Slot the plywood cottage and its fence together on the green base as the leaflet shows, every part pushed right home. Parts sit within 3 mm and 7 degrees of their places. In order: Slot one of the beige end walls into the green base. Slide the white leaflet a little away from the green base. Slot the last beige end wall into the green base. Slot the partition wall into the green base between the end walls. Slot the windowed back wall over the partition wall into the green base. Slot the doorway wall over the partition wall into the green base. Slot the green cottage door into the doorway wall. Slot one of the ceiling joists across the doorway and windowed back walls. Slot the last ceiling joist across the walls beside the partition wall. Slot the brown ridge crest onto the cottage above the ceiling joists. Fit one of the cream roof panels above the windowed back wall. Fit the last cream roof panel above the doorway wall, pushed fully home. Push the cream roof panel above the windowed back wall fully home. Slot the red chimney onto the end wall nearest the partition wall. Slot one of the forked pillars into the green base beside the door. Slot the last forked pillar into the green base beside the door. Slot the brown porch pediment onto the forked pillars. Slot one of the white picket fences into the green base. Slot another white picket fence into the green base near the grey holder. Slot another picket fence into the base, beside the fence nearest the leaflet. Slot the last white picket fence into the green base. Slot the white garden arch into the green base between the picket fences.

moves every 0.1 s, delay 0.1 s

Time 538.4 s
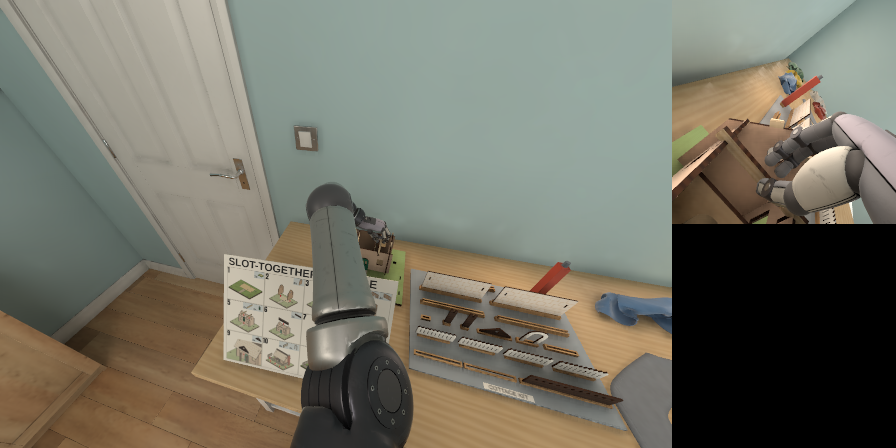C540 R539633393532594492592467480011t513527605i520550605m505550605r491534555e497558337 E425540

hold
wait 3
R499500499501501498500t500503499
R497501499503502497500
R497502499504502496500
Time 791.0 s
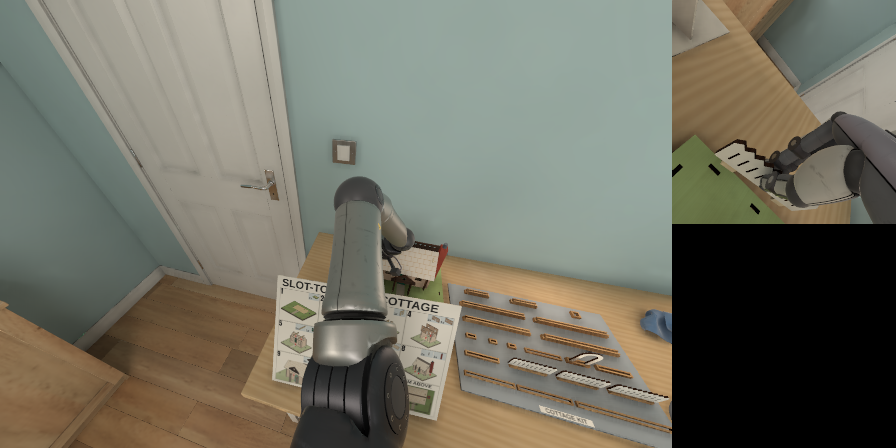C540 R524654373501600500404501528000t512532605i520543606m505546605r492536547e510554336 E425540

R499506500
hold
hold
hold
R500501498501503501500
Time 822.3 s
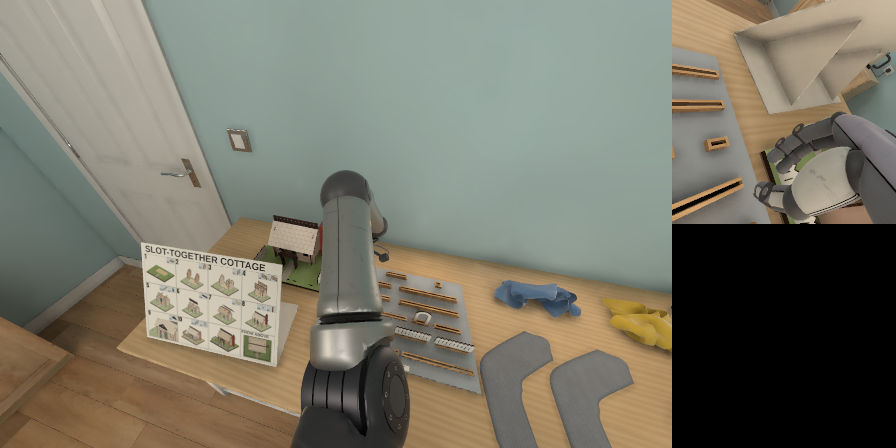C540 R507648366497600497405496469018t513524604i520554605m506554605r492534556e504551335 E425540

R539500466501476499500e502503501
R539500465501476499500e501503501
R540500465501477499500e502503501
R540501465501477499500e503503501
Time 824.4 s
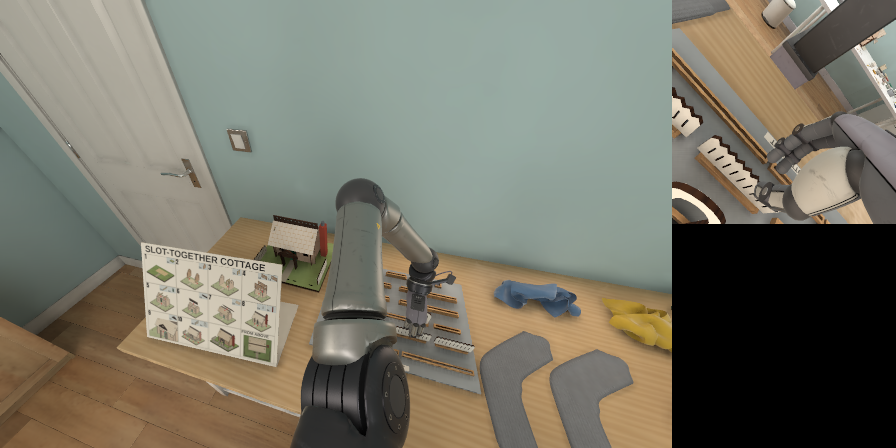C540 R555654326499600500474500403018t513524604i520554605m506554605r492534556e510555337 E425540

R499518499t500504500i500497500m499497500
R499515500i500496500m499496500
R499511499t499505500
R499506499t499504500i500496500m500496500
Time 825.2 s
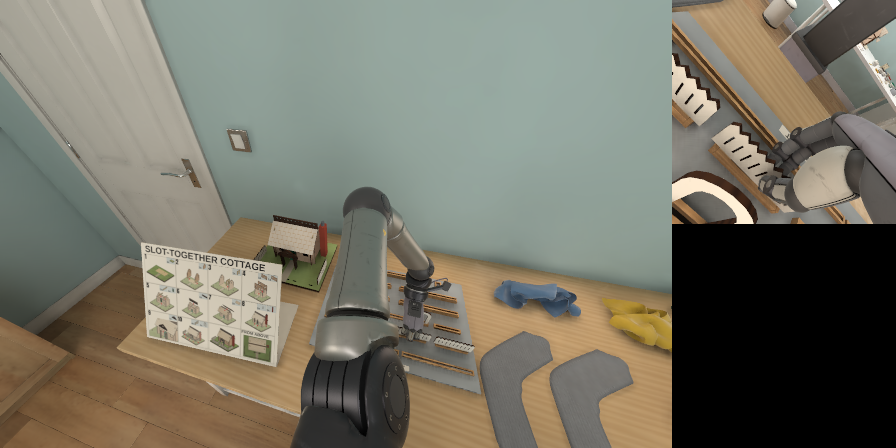C540 R554662326500600499474499403004t513531604i520548605m505547605r492534556e514560337 E425540

Rt500499500i500496500m500500501
Rt500503499i500499500m500499500
Rt501509497i499498499m500497498r500500499
Rt501515495i498496498m500495497r500500497
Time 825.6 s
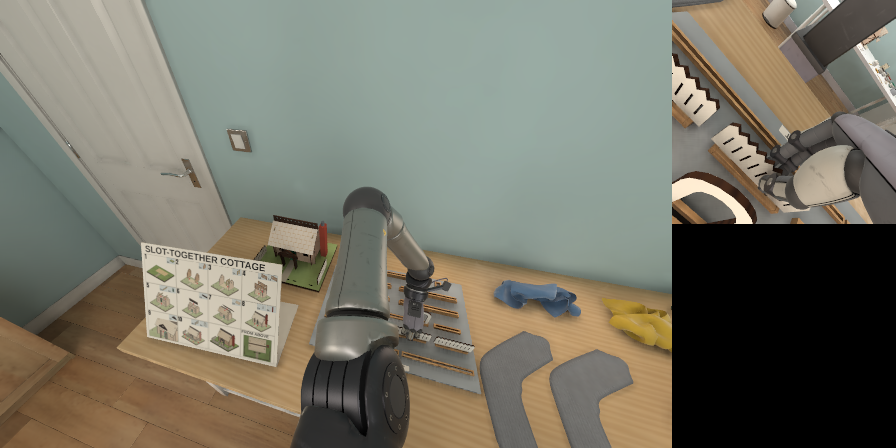C540 R554662326500600499474499403002t513531605i520545606m505546606r492534556e514560337 E425540

Rt502515494i498494497m500494496
R499496500i498493497m499493497e496499500
R499491499i499493497r500500498e493497500
R499483499t501513495r500500498
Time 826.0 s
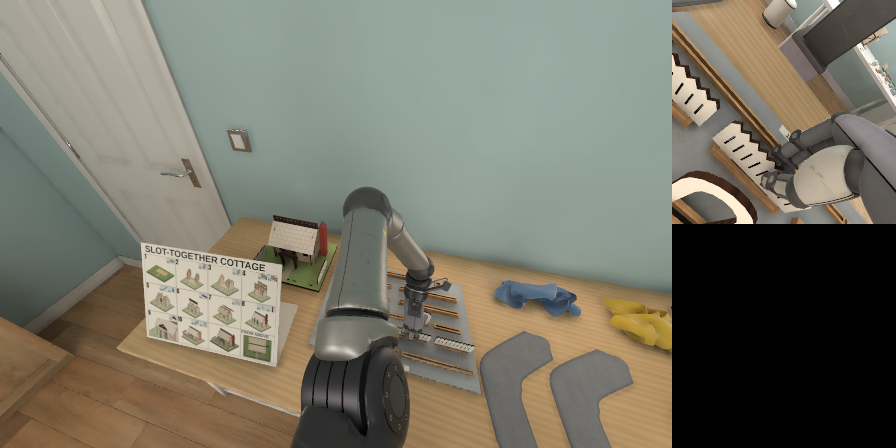C540 R554662326500600499474499403000t513534604i519546605m506546605r492534553e514560337 E425540

R499477499r500500498
R499471500
R499466500r500500498
R495462503
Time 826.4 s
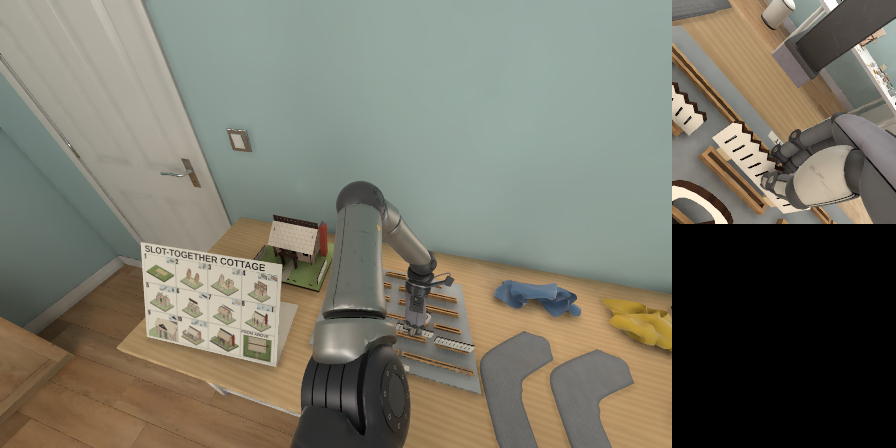C540 R554655326500600500474500403000t513534604i520545605m505545605r492534551e510556337 E425540

R489460508e478477493
R481460515r500501498e475478492
R474463522e473479491
R468468526500501500500
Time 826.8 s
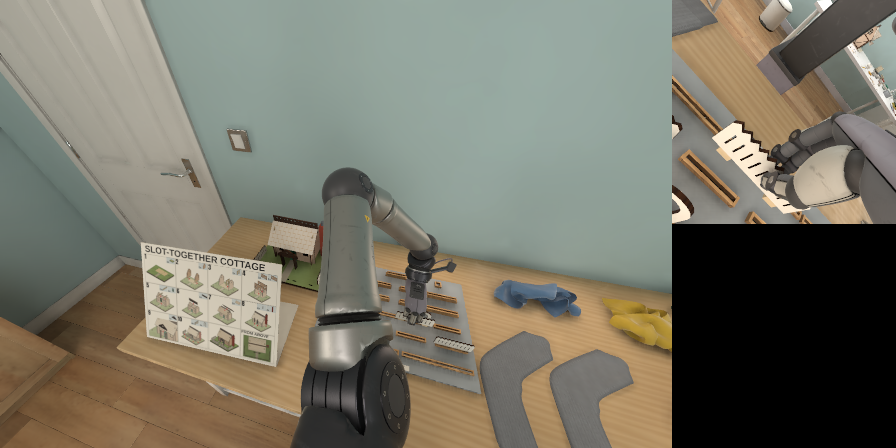C540 R552642329500600500474500403000t513533604i520545605m505545605r492534549e503548334 E425540

R467473528
R468478527r500501499
R471483526500501500500
R475487523
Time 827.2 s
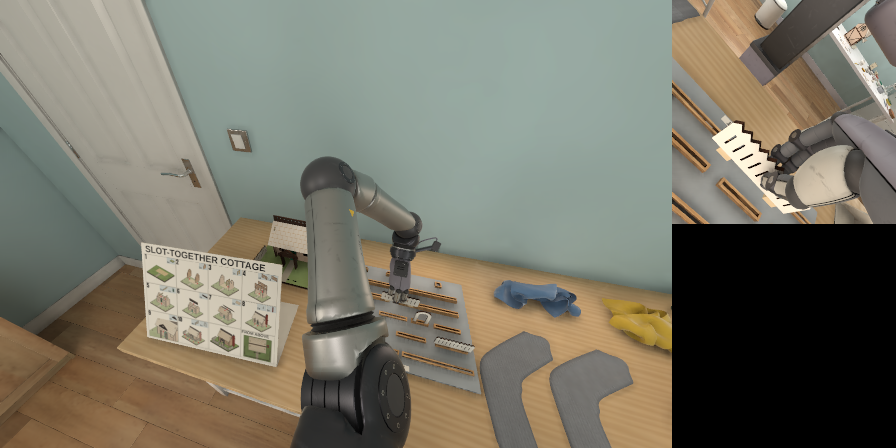C540 R541632338501600500473500404000t513533604i520545605m505545605r492535548e495542331 E425540

R478490520
R484492514
hold
hold
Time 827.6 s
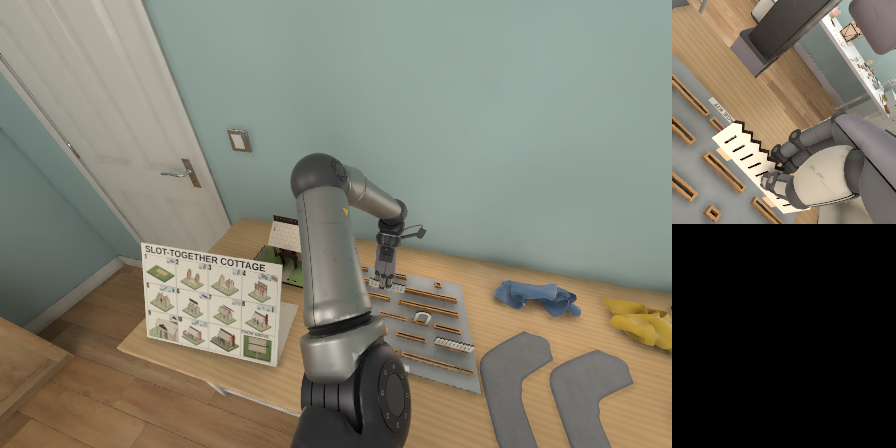C540 R533628345501600499472500404000t513533604i520545605m505545605r492536547e492541330 E425540

R499499500
hold
hold
hold
B505500500
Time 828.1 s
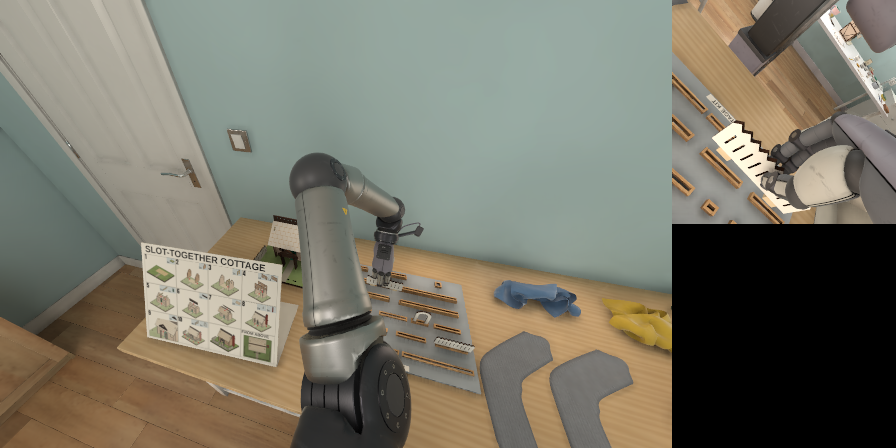C540 R532628346501600500472500404000t513533604i520545605m505545605r492536547e492540329 E425540

B515500500
B526500500
B536500500
B545500500
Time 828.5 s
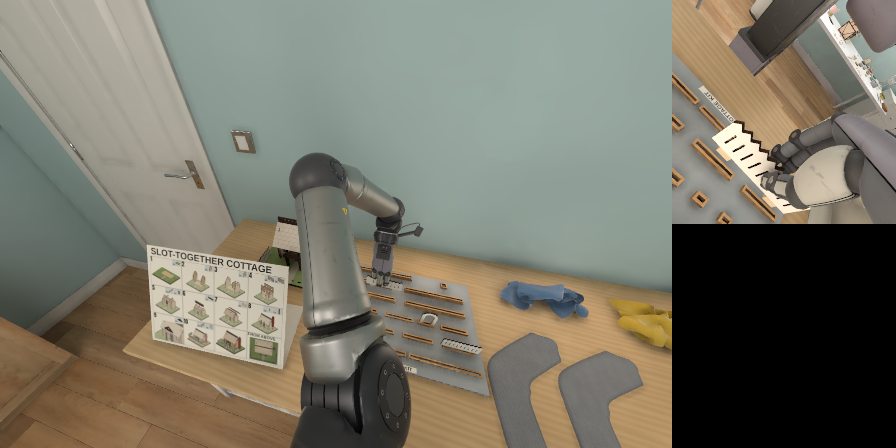C540 R532628346500600500472500404000t513533604i520545605m505545605r492536547e493540329 E425540

B553500500
B559499500
B563499500
B566500500
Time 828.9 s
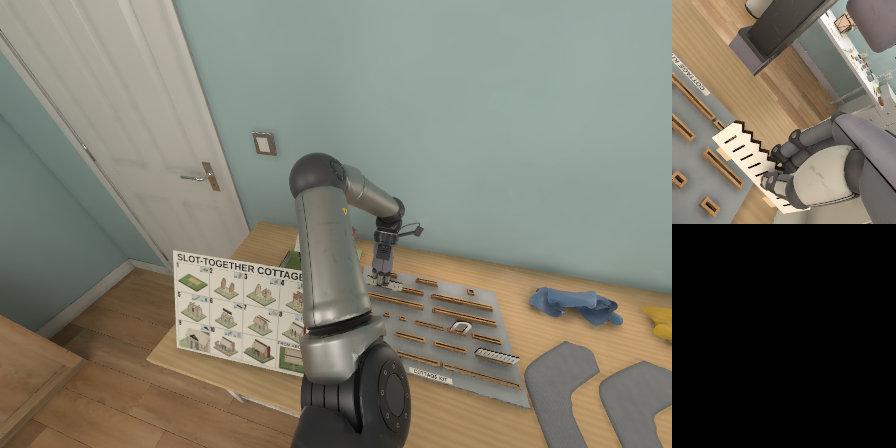C540 R532628346500600500472500404000t513533604i520545605m505545605r492536547e495540329 E425540

B567500501
B566500501
B564500500
B560500500
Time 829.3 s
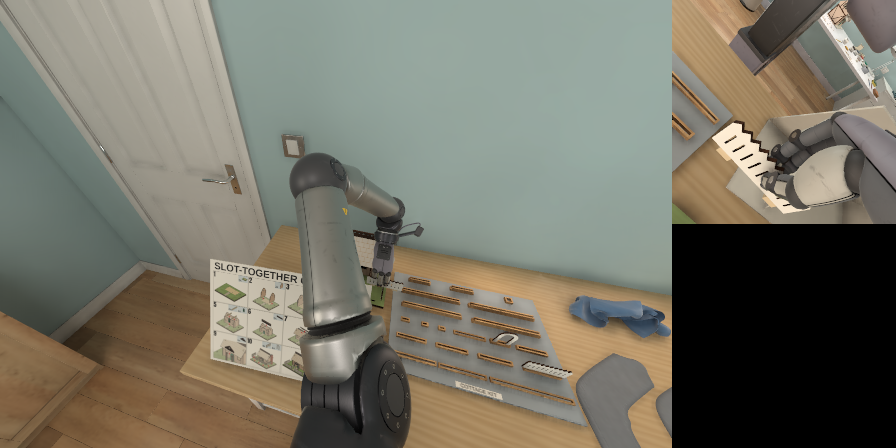C540 R533628346501600500472500404000t513533604i520545605m505545605r492536547e496540328 E425540

B554500500
B547500500
B538500500
B528499500
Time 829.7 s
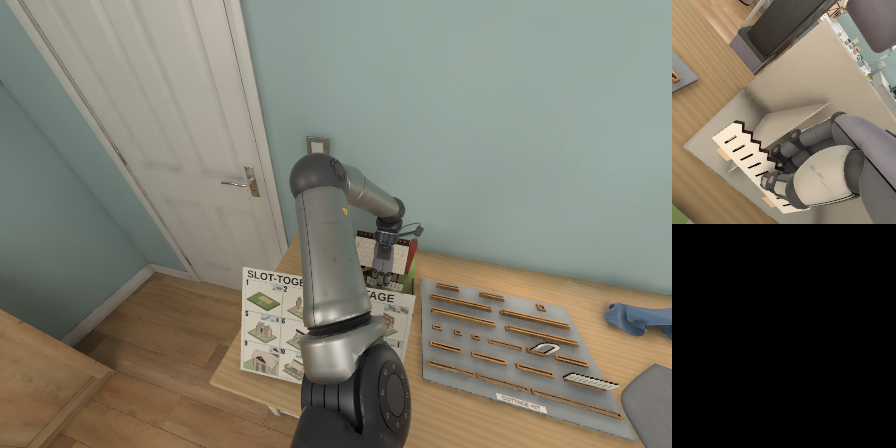C540 R533628346501600500472500404000t513533604i520545605m505545605r492536547e495540329 E425540

B518499500
B508500500
hold
hold
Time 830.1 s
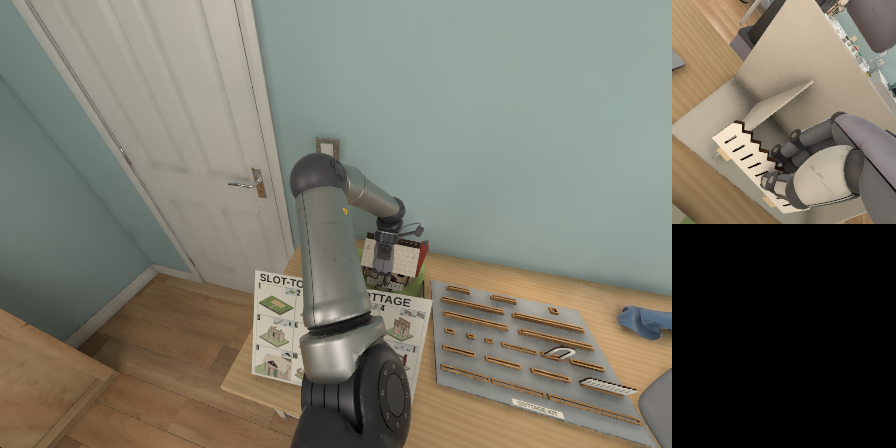C540 R533628346501600499472500404000t513533604i520545605m505545605r492536547e493540329 E425540

hold
hold
hold
R499501499
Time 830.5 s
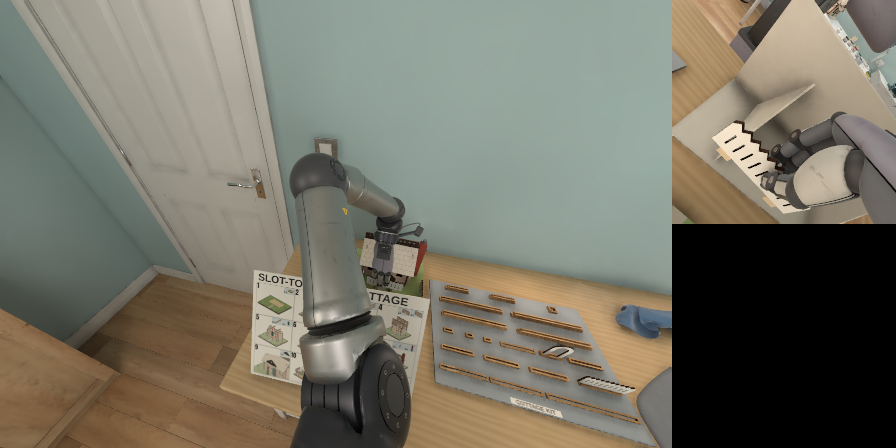C540 R532628346501600500472500404000t513533604i520545605m505545605r492536547e492540329 E425540

R500507499e501508500
R500516499t500513495i498492497e500517500
R499525499e501525501
R499530499e502529502
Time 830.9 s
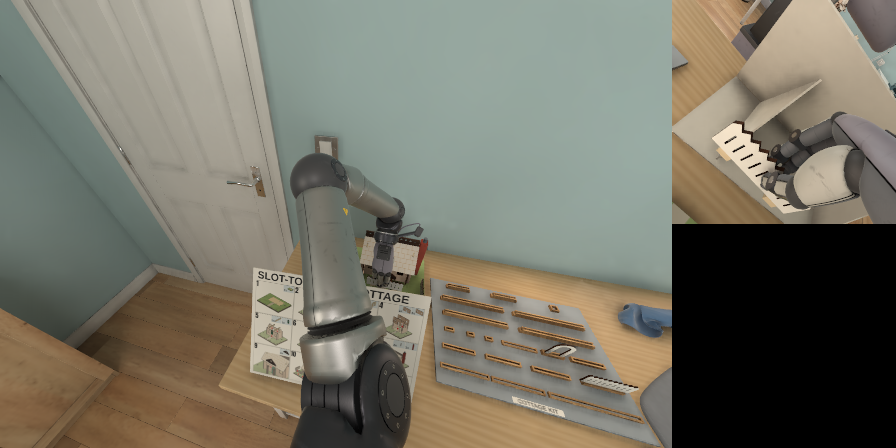C540 R532628346501600500472500404000t512533604i520545605m505545605r492536547e492540330 E425540

R499530499e502529502
R500527499e501528501
R500524499e500526500
R500519499e499524499
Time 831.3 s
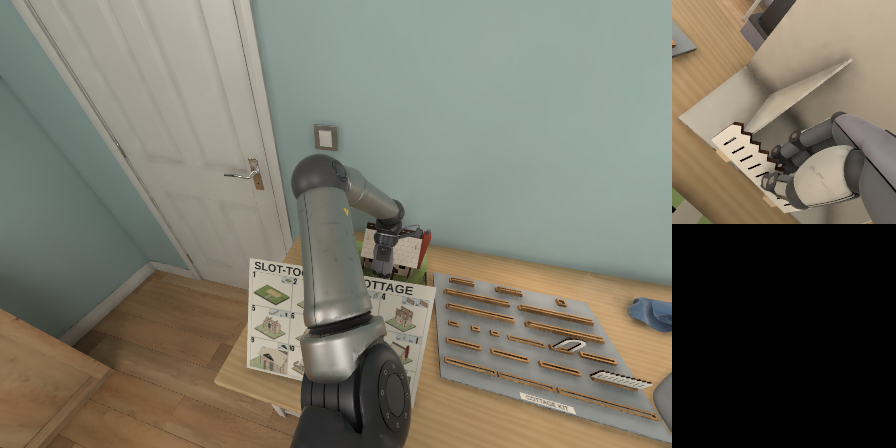C540 R532630346501600500472500404000t512533604i520545605m505545605r492536547e493540330 E425540

R499511499e499516499
hold
hold
hold
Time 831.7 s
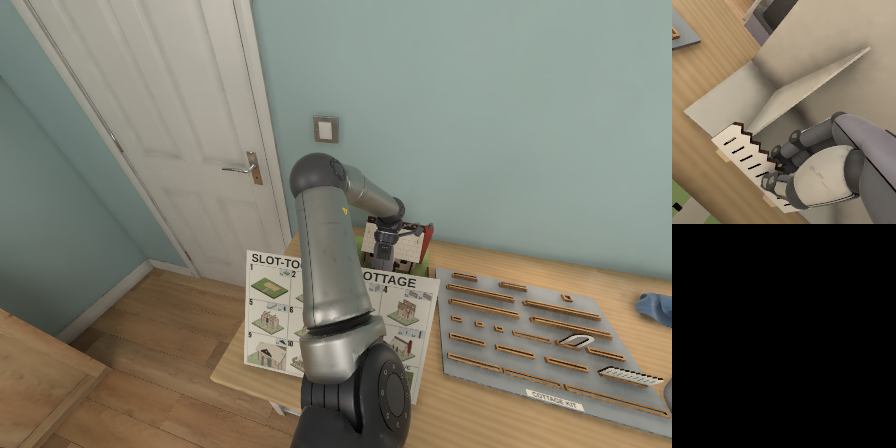C540 R532628346501600500472500404000t512533604i520545605m505545605r492536547e492540329 E425540

R495498504
R490497509499500501500
R484496514498500501500
R481496518497500501500
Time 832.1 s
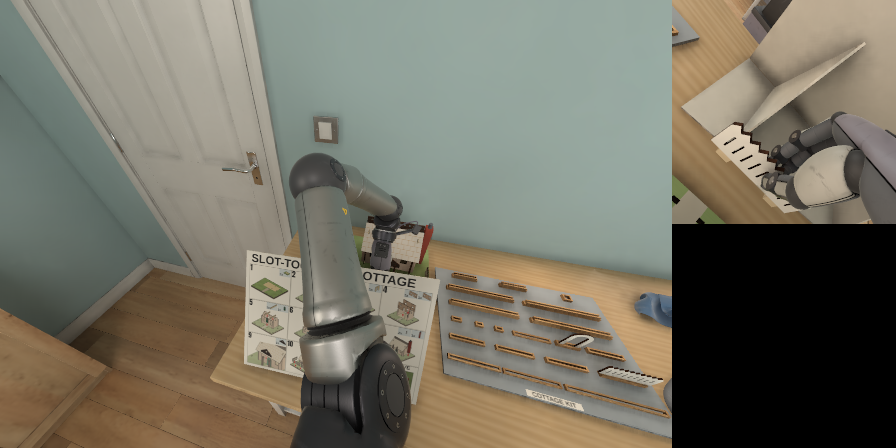C540 R530627348500600499472499404000t512533604i520545605m505545605r492536547e492541329 E425540

R478497522497500502500
R475499524497500502500
R476503523497500502500
R479507520
